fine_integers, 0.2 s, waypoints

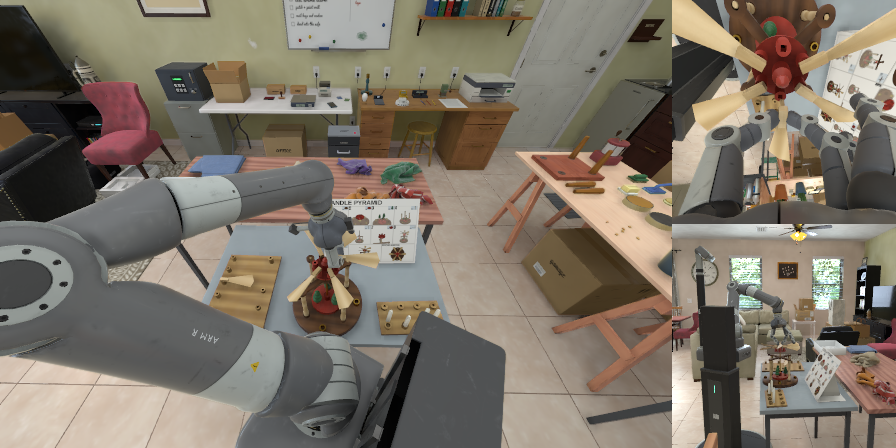R 188 -306 303, -17 -18 -97, 42 -90 9, 5, tips 0 -17 175, 30 94 176, 0 11 178, -30 95 176. Base. Head -61 44. Camera -20 85 863, 35 -62 -70, -87 -49 0
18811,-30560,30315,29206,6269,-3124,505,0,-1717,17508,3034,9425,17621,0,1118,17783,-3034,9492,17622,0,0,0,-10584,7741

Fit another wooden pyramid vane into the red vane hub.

19051,-30240,29929,29203,6270,-3126,0,0,766,16323,3034,9407,17628,0,-2416,15664,-3034,9484,17629,-3,1,8,-10582,7742
